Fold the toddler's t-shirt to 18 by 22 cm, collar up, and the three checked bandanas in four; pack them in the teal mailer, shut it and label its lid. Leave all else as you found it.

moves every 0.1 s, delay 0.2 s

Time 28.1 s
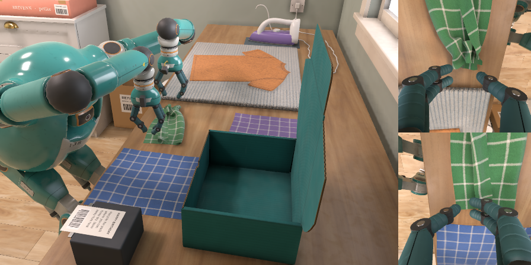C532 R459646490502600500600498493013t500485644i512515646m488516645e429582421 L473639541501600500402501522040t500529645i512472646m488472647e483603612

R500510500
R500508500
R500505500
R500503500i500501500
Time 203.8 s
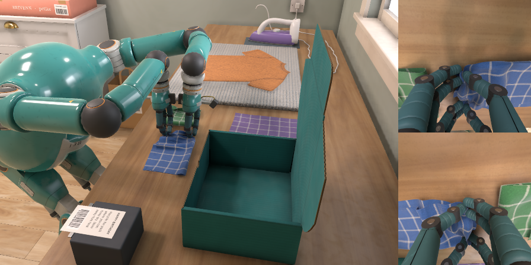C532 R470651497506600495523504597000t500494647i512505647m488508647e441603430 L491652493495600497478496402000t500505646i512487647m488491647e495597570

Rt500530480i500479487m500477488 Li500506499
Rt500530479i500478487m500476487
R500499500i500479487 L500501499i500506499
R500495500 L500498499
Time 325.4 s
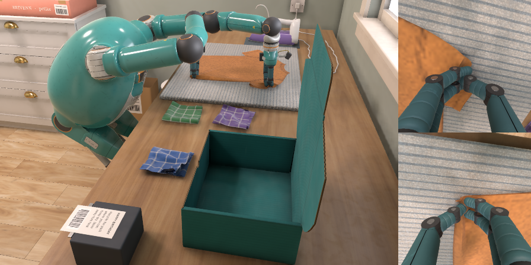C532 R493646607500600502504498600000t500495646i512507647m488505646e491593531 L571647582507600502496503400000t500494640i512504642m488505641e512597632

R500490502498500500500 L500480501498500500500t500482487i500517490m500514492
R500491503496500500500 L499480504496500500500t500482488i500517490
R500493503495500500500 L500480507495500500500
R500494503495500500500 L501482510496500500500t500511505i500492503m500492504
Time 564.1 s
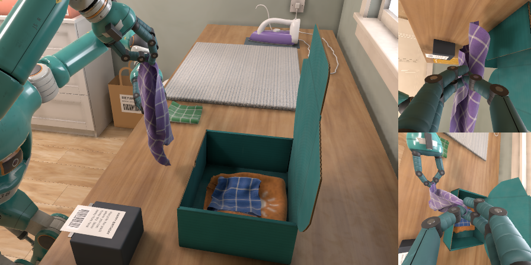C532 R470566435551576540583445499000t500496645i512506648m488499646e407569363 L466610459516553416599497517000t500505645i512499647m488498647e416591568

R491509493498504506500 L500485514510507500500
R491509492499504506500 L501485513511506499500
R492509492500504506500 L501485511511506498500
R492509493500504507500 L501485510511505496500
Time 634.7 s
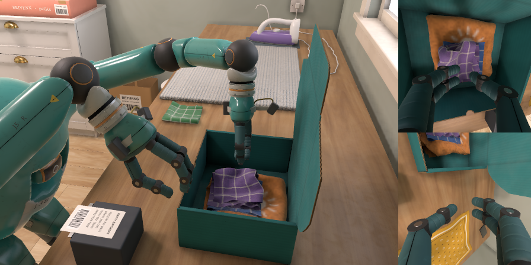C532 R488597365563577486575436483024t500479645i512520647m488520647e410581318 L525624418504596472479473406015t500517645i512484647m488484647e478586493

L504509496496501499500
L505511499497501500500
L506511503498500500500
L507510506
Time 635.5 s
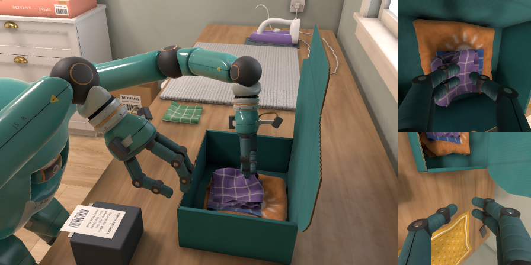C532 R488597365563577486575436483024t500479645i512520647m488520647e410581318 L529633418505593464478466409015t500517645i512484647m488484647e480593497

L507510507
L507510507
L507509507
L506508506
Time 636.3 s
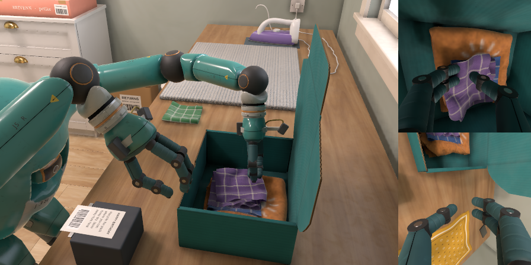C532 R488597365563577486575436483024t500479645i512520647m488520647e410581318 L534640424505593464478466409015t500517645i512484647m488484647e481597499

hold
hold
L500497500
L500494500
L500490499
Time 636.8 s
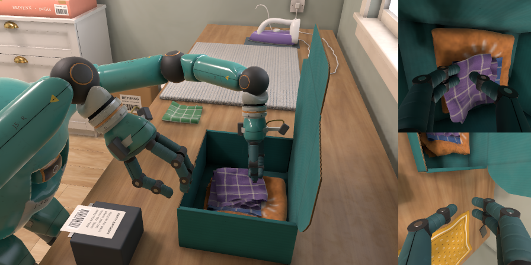C532 R488597365563577486575436483024t500479645i512520647m488520647e410581318 L535641424505593464478466409015t500517645i512484647m488484647e481597499

L499487500
L498484501
L498483502501500500500
L497483502502500500500
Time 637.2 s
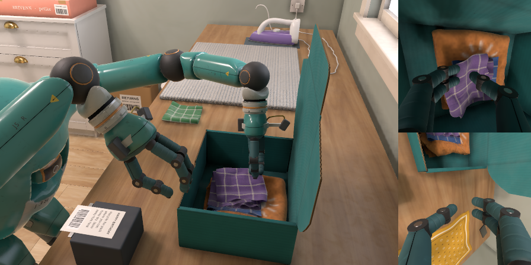C532 R488597365563577486575436483024t500479645i512520647m488520647e410581318 L534636424505593464478466409015t500517645i512484647m488484647e480594499

L495483503502500500500
L495484504
L495484505502499500500
L495485505502498500500
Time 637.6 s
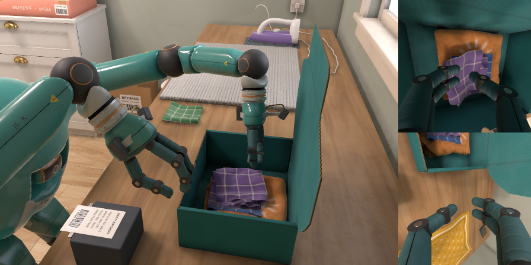C532 R488597365563577486575436483024t500479645i512520647m488520647e410581318 L533629425505594466478468408015t500517645i512484647m488484647e479590498

L495485505502497500500
L495485506501496501500
L494486507501496501500
L494486508501497501500
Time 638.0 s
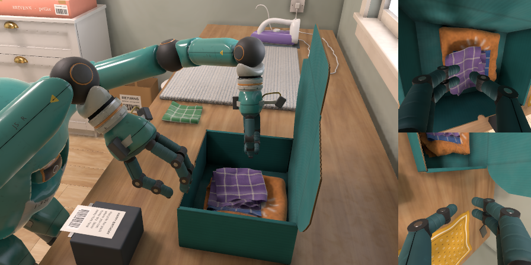C532 R488597365563577486575436483024t500479645i512520647m488520647e410581318 L531622428506595469481470406015t500517645i512484647m488484647e478586500

L493486508502497501500
L493488508502496501500e496488505
L494489508501497501500
L496492507501498501500
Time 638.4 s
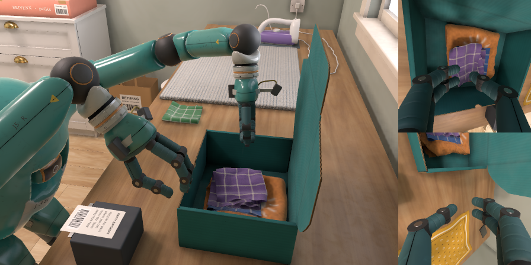C532 R488597365563577486575436483024t500479645i512520647m488520647e410581318 L528616431506596471487472405015t500517645i512484647m488484647e477582502

L497495505501498501500
L498497502
hold
hold
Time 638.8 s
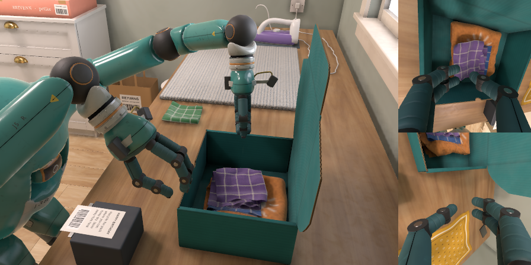C532 R488597365563577486575436483024t500479645i512520647m488520647e410581318 L526613434506596473491473404015t500517645i512484647m488484647e476580504

hold
hold
L500501498500497500500t500504500i500496500m500496500
L499501496501494500500t500513500i500488500m500487500
L498502493502490500500t500517500i500483500m500483500
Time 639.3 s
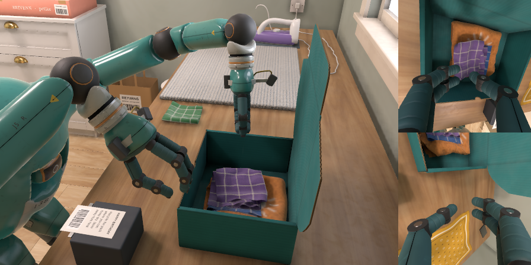C532 R488597365563577486575436483024t500479645i512520647m488520647e410581318 L526613433507596473492473404017t500517645i512483647m488484647e476580504

L498503490503487500500i500487500
L498504489503484500500
L498505489503483501500
L498506489504483501500
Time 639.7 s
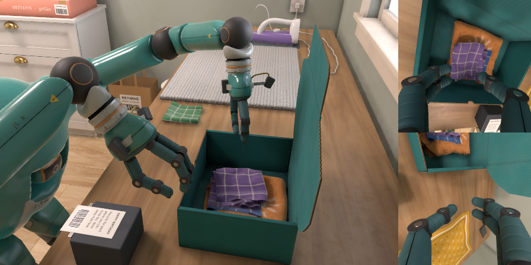C532 R488597365563577486575436483024t500479645i512520647m488520647e410581318 L525614430511597478510477403048t500534646i512468647m488468647e476579500

L498506489504483501500
L498506489503483500500
L499507490503483500500
L499507491504483501500
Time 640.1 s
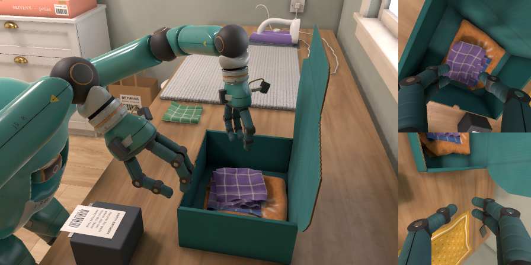C532 R488597365563577486575436483024t500479645i512520647m488520647e410581318 L525617425515598486535481408050t500534645i512467647m488467647e475578494

L499507491504483501500
L499508491502483501500
L499509492501483501500
L499509492500482502500
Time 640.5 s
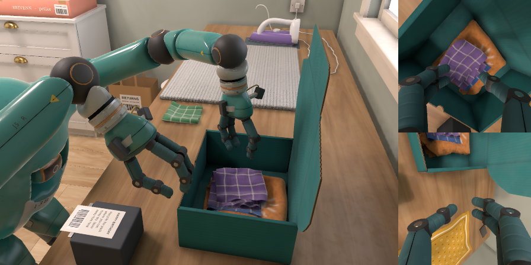C532 R488597365563577486575436483024t500479645i512520647m488520647e410581318 L524620421516598494558486420050t500534645i512467647m488467647e474578486

L499509492499482502500
L499509493499483503500
L500509493498483503500
L500510493498483502500
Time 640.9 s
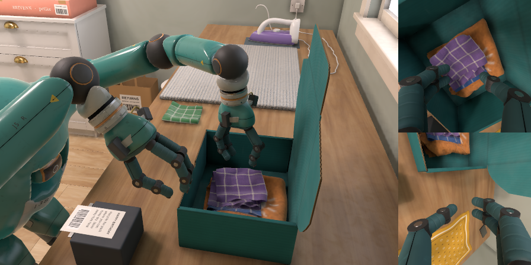C532 R488597365563577486575436483024t500479645i512520647m488520647e410581318 L524624418514599498577487438050t500534645i512467647m488467647e474580481

L500511494498483502500
L500512494498483503500
L500513494499483503500
L500514495499483503500
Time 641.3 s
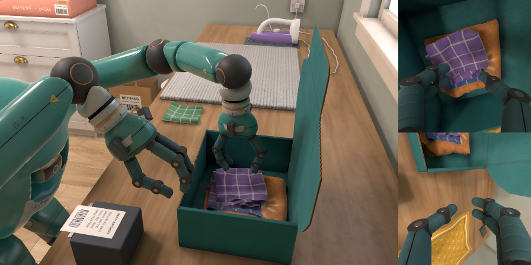C532 R488597365563577486575436483024t500479645i512520647m488520647e410581318 L524628416511599498591489460050t500534645i512467647m488467647e474582477

L500515496498484502500
L500519497499489501500
L501522497
L500522498
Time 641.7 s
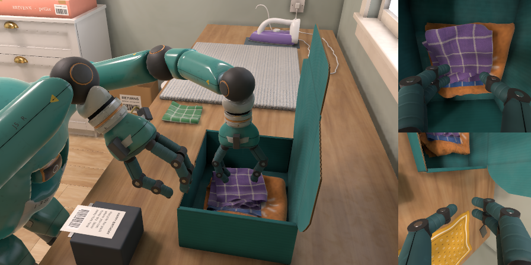C532 R488597365563577486575436483024t500479645i512520647m488520647e410581318 L524635414509600498598491482050t500534645i512467647m488467647e475586475

L500520499
L500516500
L500511500
L500505500
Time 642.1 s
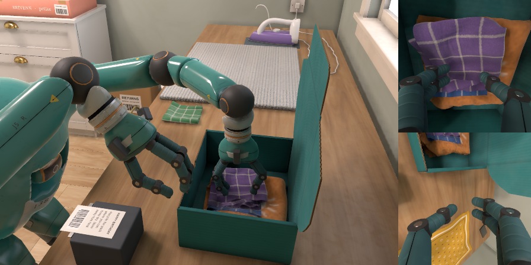C532 R488597365563577486575436483024t500479645i512520647m488520647e410581318 L524644413509600498598491482050t500534645i512467647m488467647e476590476

hold
L500500500
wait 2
L498500498
L497500497
L496500496
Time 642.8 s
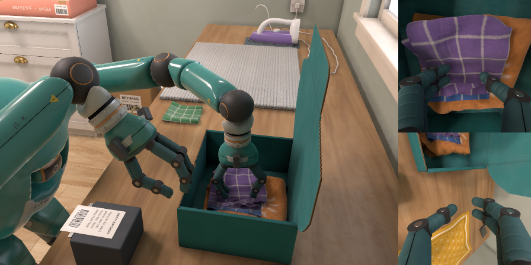C532 R488597365563577486575436483024t500479645i512520647m488520647e410581318 L524645413509600498598491482050t500534645i512467647m488467647e477590476

L495500496
L495500496
L496500496
L496500496
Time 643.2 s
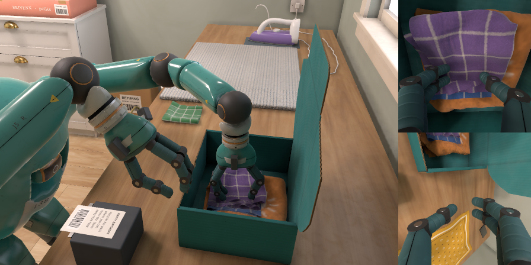C532 R488597365563577486575436483024t500479645i512520647m488520647e410581318 L522645411509600498598491482050t500534645i512467647m488467647e476590476

L496500496
L496499496
L496500496
L497500498
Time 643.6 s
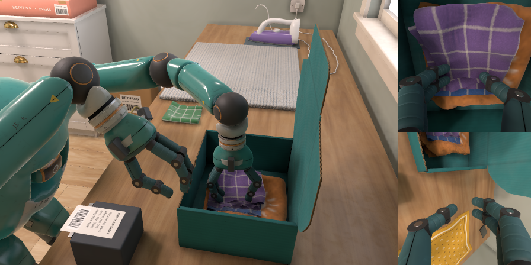C532 R488597365563577486575436483024t500479645i512520647m488520647e410581318 L520645410509600498598491482050t500534645i512467647m488467647e476590475

hold
hold
hold
L500494500t500495500i500505500m500505500
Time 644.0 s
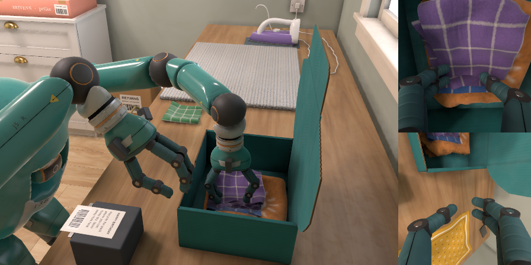C532 R488597365563577486575436483024t500479645i512520647m488520647e410581318 L519645409509600498598491482050t500534645i512467647m488467647e476590475

L500486500
L499477500500499499500t500495500i500505500m500505500
L499470502t500494499i500505499m500505499e493483501
L498466506499498498500t500483495i500513497m500513497e494479507
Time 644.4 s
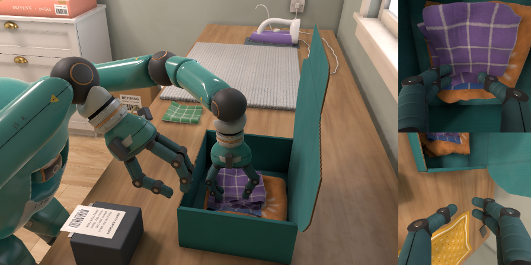C532 R488597365563577486575436483024t500479645i512520647m488520647e410581318 L519640409509600498598491482041t500530646i512472647m488471647e475587474

L496464510499497497500t500496499i500504499m500504499
L495467514499495496500t500504501i500497501m500498501
L494470517498493497500
L493472523498490498500i500496501
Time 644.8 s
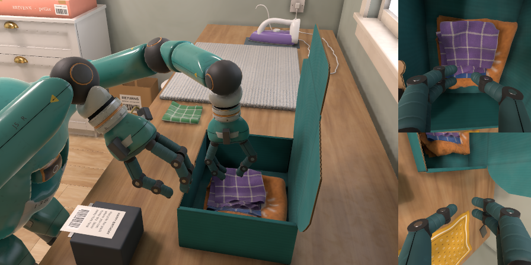C532 R488597365563577486575436483024t500479645i512520647m488520647e410581318 L518625413514599497598486487028t500523644i512478646m488477646e473578479

L492473529498489498500
L492476533498489498500
L491481535498489498500
L491489535498488499500
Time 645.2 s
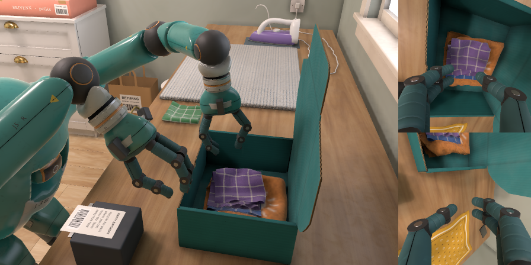C532 R488597365563577486575436483024t500479645i512520647m488520647e410581318 L514613425518598496598482503036t500528645i512474647m488474647e472571493

L491495534498487500500
L491499534498486501500
L490501535498486502500e492497534
L489502536498486502500e492501534
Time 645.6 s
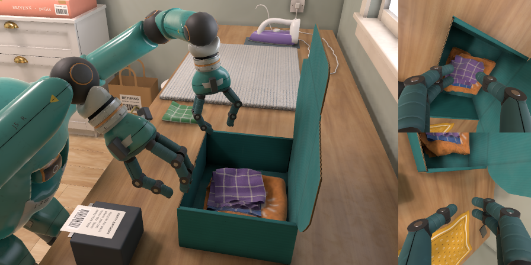C532 R488597365563577486575436483024t500479645i512520647m488520647e410581318 L511610440520598496596482523037t500528645i512474647m488474647e469569509

L489502536498486502500e494508534
L490504537498485502500e494510533
L490504537498485502500
L488504537498485503500
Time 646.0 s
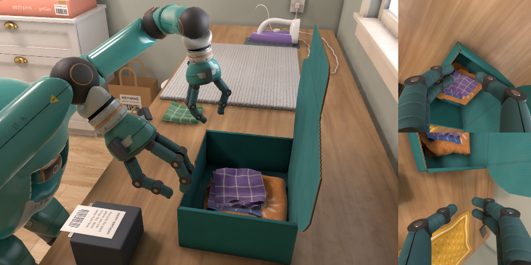C532 R488597365563577486575436483024t500479645i512520647m488520647e410581318 L506611456518598496589485544037t500528645i512474647m488474647e466571525

L488504536498485503500
L488505536498486502500
L488506536499486502500e486512529
L488506535499485503500e486513527
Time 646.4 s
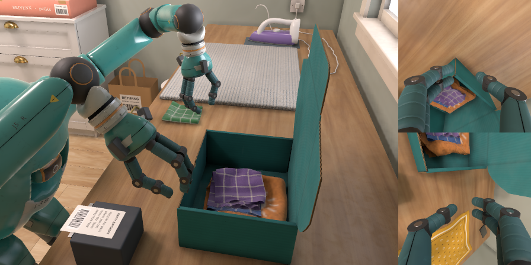C532 R488597365563577486575436483024t500479645i512520647m488520647e410581318 L501613472516599497577490563037t500528645i512474647m488474647e460574539

L488507534499485503500
L487508534500485503500
L486510535501485503500
L486513535501485504500
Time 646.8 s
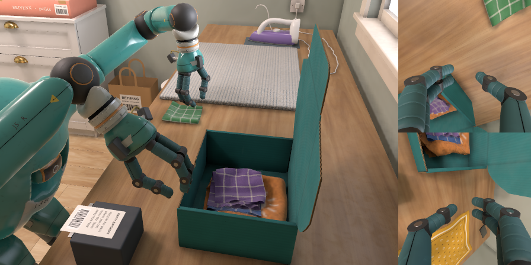C532 R488597365563577486575436483024t500479645i512520647m488520647e410581318 L495616487513599498562494579037t500528645i512474647m488474647e453580551

L485515535501485504500
L485518534501485504500
L486519533501485504500
L488521529501485504500
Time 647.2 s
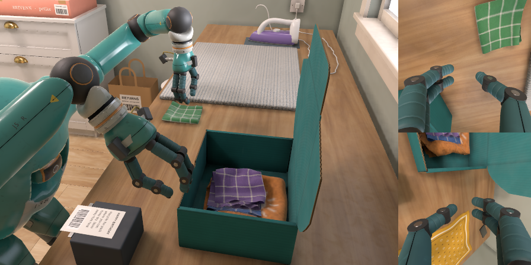C532 R488597365563577486575436483024t500479645i512520647m488520647e410581318 L489623502507600502542495590037t500528645i512474647m488474647e444585561

L489523525501485503500
L491524521501487503500
L493526517500490502500
L495529512500495501500
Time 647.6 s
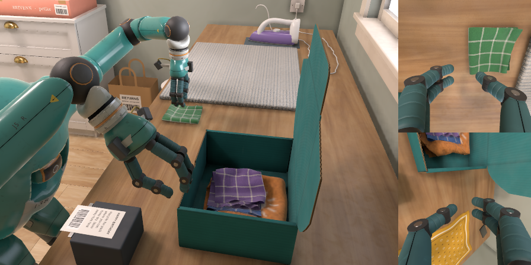C532 R488597365563577486575436483024t500479645i512520647m488520647e410581318 L484633514502600504522496597037t500528645i512474647m488474647e435590568

L496530509
L498524506
L499518504
L500510502
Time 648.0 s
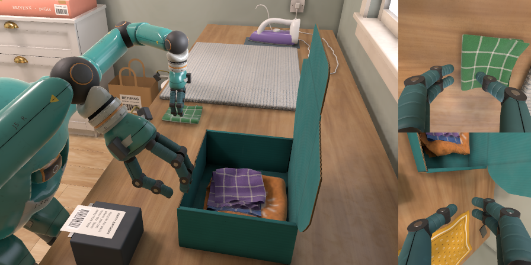C532 R488597365563577486575436483024t500479645i512520647m488520647e410581318 L482645518501600504518496598037t500528645i512474647m488474647e430593570

L500503500
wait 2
L500501500
L500503500
L501505500
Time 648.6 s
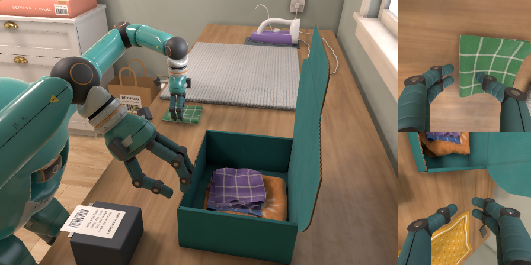C532 R488597365563577486575436483024t500479645i512520647m488520647e410581318 L482647518501600504518496598037t500528645i512474647m488474647e430593571

L501506500
L502508500
L502509500
L501508500
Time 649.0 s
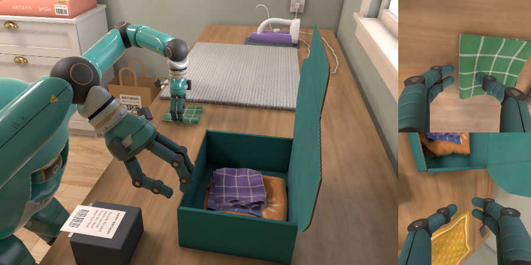C532 R488597365563577486575436483024t500479645i512520647m488520647e410581318 L482649518501600504518496598037t500528645i512474647m488474647e430593571

L501507500
L501505500
L501504500
hold
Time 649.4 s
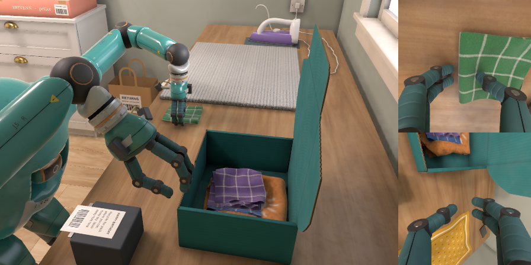C532 R488597365563577486575436483024t500479645i512520647m488520647e410581318 L483653518501600504518496598036t500528645i512474646m488474646e430593570

L501504501
Li500498501
Lm500498501
Lt500496501i500503501m500503501
L501504502t500496500i500504500m500504500
L501504503t500495500i500504500
L501504504t500494500i500505500m500505500
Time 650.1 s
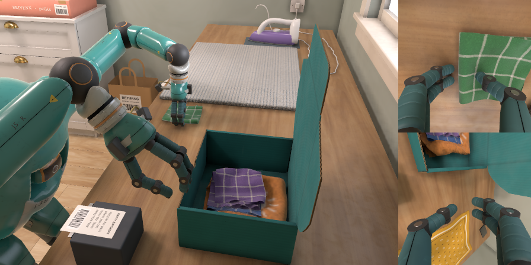C532 R488597365563577486575436483024t500479645i512520647m488520647e410581318 L483653518501600503518497598033t500526646i512476647m488476647e430593570

L501504505502500500500
L501504505t500495500i500504500m500504500
L500504504t500495500i500504500m500504500
L500504505502499500500t500495500i500504500m500504500
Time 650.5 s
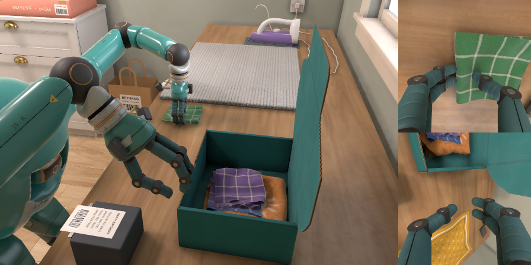C532 R488597365563577486575436483024t500479645i512520647m488520647e410581318 L483653519501600504518496598024t500520646i512479646m488479646e430593571

L500504505t500495500i500504500m500504500
L501504504502500500500t500495500i500504500m500504500
L501504505t500495500i500504500m500504500
Lt500495500i500504500m500504500
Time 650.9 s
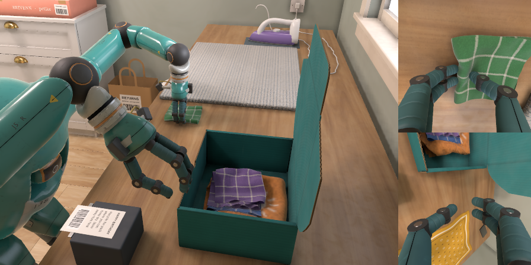C532 R488597365563577486575436483024t500479645i512520647m488520647e410581318 L483653521502600506518494598015t500515646i512483646m488482646e430593571

L500504502501500500500t500495500i500504500m500504500
Lt500495500i500504500m500504500
Lt500499500i500504500m500504500
L499504500500500501500t500501500i500504501m500504501
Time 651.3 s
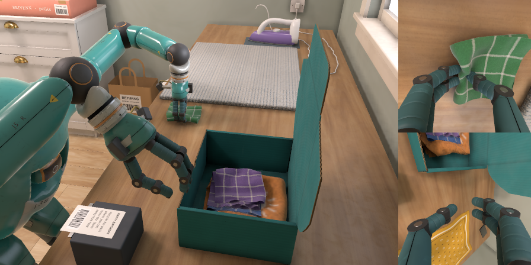C532 R488597365563577486575436483024t500479645i512520647m488520647e410581318 L483653522502600507518492598007t500510646i512487646m488486646e429593571

Li500504500m500504500
Li500505500m500505500
Li500505500m500505500
Li500505500m500505500
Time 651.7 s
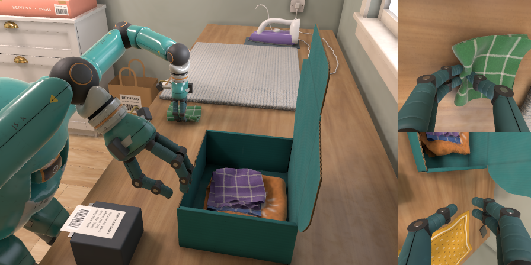C532 R488597365563577486575436483024t500479645i512520647m488520647e410581318 L483653521502600507518493598005t500512646i512490647m488489647e430593571

Li500506500m500506500
Li500506500m500506500
L500504502i500506499m500506499
Li500506499m500507499
